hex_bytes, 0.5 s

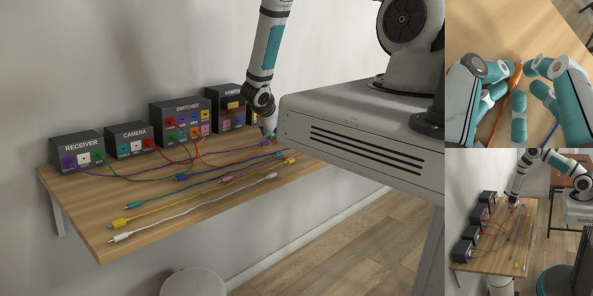R 211 385 1120, 45 66 60, 64 23 -73, 26, tips 0 -21 147, 20 -6 147, 12 17 146, -12 17 146, -21 -7 147. Base. Camera 1336, 0 38 93, 100 -1 0

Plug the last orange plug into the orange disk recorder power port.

7AB81A863800800800E6780084D8087AC81C8047D87CC8008187CE80185381E7F8800800800
